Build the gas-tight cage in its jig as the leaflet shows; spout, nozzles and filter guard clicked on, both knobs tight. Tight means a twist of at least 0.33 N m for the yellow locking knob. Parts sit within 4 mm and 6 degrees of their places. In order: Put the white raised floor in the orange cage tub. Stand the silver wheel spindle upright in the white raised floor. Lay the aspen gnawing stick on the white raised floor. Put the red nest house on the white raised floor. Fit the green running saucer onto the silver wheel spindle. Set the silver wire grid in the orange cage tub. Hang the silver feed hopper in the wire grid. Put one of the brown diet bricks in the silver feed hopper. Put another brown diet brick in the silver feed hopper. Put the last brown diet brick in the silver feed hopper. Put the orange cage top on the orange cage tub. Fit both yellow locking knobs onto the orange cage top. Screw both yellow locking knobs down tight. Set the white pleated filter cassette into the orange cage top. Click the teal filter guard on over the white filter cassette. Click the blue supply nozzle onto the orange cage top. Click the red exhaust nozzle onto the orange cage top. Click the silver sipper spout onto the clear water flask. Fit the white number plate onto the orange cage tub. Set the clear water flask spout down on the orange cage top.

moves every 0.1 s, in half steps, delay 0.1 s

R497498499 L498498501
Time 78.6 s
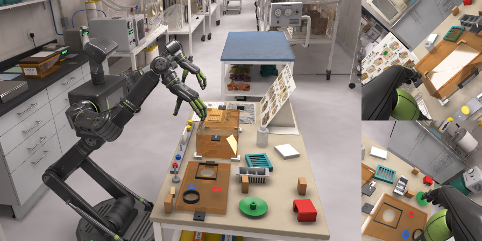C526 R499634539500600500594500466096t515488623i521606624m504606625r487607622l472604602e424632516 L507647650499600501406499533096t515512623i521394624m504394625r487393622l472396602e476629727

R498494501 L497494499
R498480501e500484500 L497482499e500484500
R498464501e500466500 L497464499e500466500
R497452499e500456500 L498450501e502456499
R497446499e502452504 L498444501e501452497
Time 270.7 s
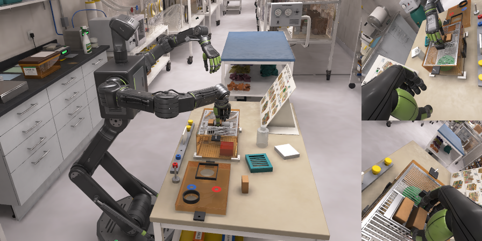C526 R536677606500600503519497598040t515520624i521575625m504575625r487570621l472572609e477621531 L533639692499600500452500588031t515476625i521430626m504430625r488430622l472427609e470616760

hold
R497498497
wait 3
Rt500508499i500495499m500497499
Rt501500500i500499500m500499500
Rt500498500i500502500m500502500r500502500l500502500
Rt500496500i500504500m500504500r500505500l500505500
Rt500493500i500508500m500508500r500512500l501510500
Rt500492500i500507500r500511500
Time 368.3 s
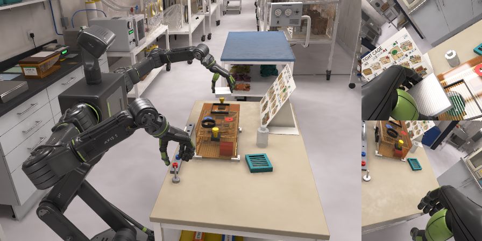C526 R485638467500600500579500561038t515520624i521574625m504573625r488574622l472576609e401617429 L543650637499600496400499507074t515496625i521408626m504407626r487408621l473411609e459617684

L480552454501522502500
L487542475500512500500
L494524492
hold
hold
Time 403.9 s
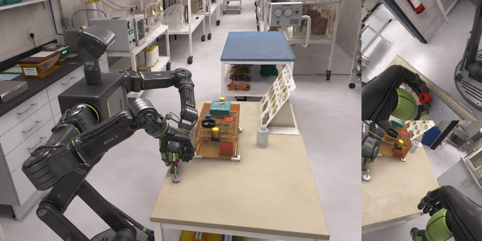C526 R485638466500600500579500561038t515520624i521574625m504573625r488574622l472576609e401617429 L481700558500600501557499582016t515470624i524440625m506439625r490458556l478458551e493633648

L514402511500490500500t501487496i498506498
L529388522501480502500t501485496i498507498m500506497
L548390533501470502500t502483495i499508498m499507497e475444546
L563402544500460500500t502482494i498509497m499508496e467450550
L576416552500450500500m500509497e462460552
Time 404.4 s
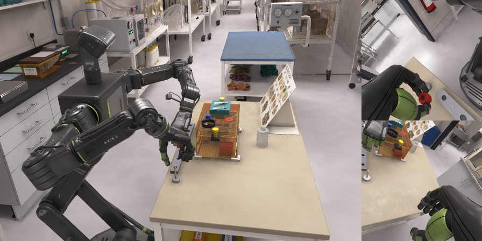C526 R485638466500600500579500561038t515520624i521574625m504573625r488574622l472576609e401617429 L488675562499600501545500589016t515470624i524439625m506438625r490457556l478458551e490621655

L584426557500446500500t502483495i498509497m500508497
L593436561500442500500t502484495
L597448564500438500500
L600458567502436499500t502485496
L601468569502434499500i498508497e478482519
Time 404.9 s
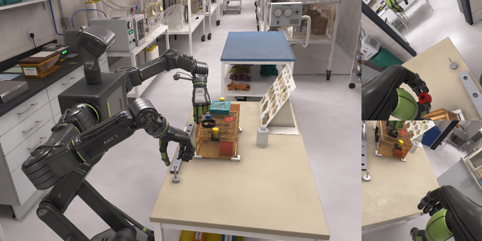C526 R485638466500600500579500561038t515520624i521574625m504573625r488574622l472576609e401617429 L512656577499600500495500600016t515470624i524439625m506439625r490457556l478458551e480614667

L603480570502432499500m500507497
L603494570502432499500
L597518564501438497500
L584540557501446497500
L554548537501464497500
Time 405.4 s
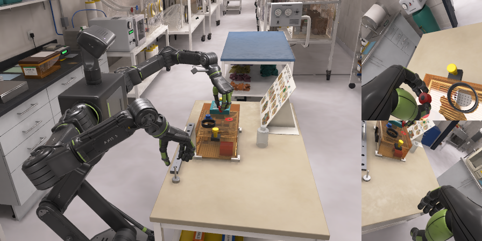C526 R485638466500600500579500561038t515520624i521574625m504573625r488574622l472576609e401617429 L539653595499600500438499578016t515470624i523439625m506439625r490457556l478458551e477612671

L524544515501484497500
L506528504
hold
L496500500500500500500
Lt500484495m500508497
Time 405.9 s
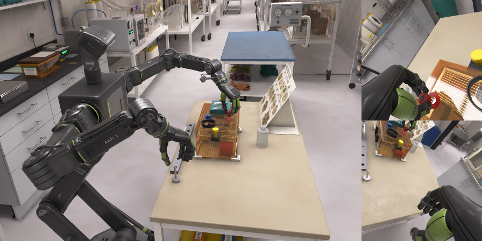C526 R485638467500600500579500561038t515520624i521574625m504573625r488574622l472576609e401617429 L547662600499600500425499567016t516470624i523440625m506438625r490457556l478458551e477614670

hold
L497502497e501492497
L496506495502500499500
L495506494
L494508496t499484495i500506498m500509496
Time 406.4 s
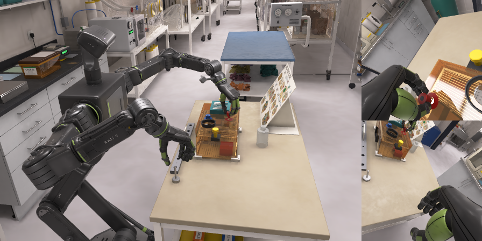C526 R485638466500600500579500561038t515520624i521574625m504573625r488574622l472576609e401617429 L547663600499600501425499567016t516470624i523441625m506438625r490457556l478458551e477613670

L495510498
L498510501
L496510502
L497510503t500485495i499504499
L497510503
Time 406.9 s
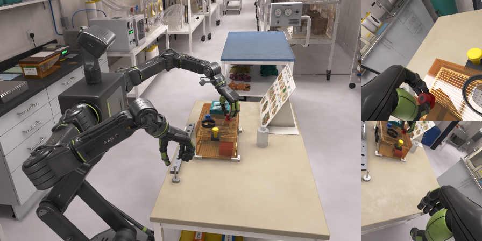C526 R485638466500600500579500561038t515520624i521574625m504573625r488574622l472576609e401617429 L546665599500600501425499566015t514470624i524441625m507437625r490457556l478458551e478614670

hold
Lt501483495i498506499m499511496
Li498506498
Lm499512495
L496504502502500499500
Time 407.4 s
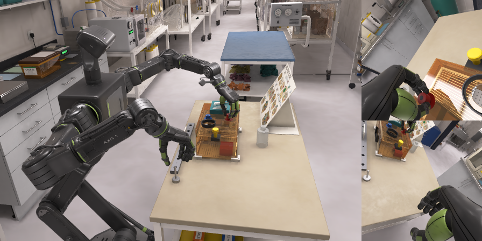C526 R485638466500600500579500561038t515520624i521574625m504573625r488574622l472576609e401617429 L546666599500600501425499566015t514469624i524441625m506437626r490457556l478458551e478614670

L496498502503500497500
L497492503502500495500
L497488503500500496500
L496488502
Lt502485495m500510496
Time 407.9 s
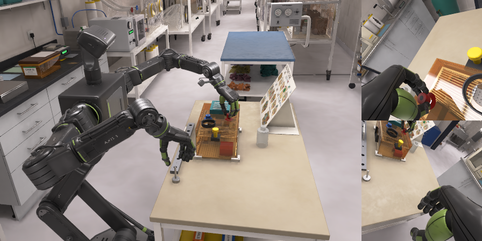C526 R485638466500600500579500561038t515520624i521574625m504573625r488574622l472576609e401617429 L546665599503600502425501566014t514469624i524441625m506438625r490457556l478458551e477614671

hold
Lt502487496i499505499m500509496
hold
L499500503495500502500t502488497i499505499
L499502503488500503500t501489497
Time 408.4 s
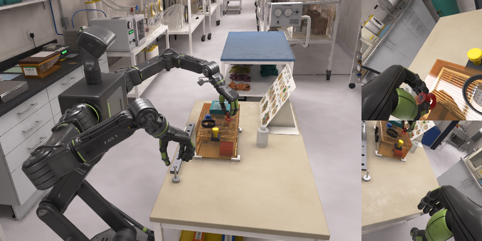C526 R485638466500600500579500561038t515520624i521574625m504573625r488574622l472576609e401617429 L546664599503600502425501567014t514468623i524440626m507438626r490457556l478458551e477614671

L498504505t501490497i499504498m499507496
L497508503t501491497m499507497
L496510502501500502500t501492498i500503499m500506498
L496512502t501488497i500504499m500508497
Lt501483494i499506498m500511495
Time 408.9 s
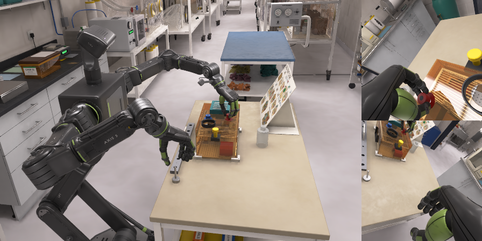C526 R485638466500600500579500561038t515520624i521574625m504573625r488574622l472576609e401617429 L546666599501600497425503566016t515469624i524440625m506438625r490457556l478458551e476616672

hold
Lt501484495
Lt501483495
L495506504501500502500t501482494i498507498m500513495
L495510504502500504500t501481494
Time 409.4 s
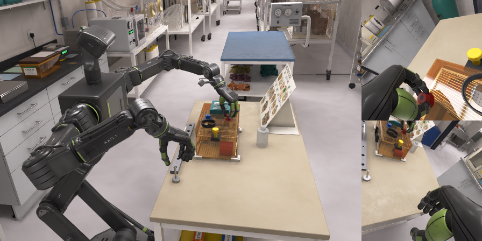C526 R485638466500600500579500561038t515520624i521574625m504573625r488574622l472576609e401617429 L546666599501600497425503566015t515469624i524441625m506437625r490457556l478458551e476616672

L495516504
L494520505502500505500t501482494m499512496
L494524505
L492528508502500505500t501484495i499507498m499511496
L493530510505500506500
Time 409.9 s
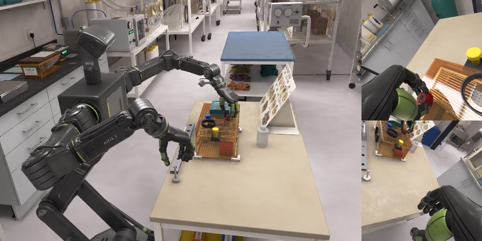C526 R485638466500600500579500561038t515520624i521574625m504573625r488574622l472576609e401617429 L546667599500600497425502567015t515469623i524441625m506437625r490457556l478458551e477616671

L492524508
Lt502483495m500513495
L494514505501500502500
L497508503
L499500503498500501500t502482494i498507497
L500494500497500499500
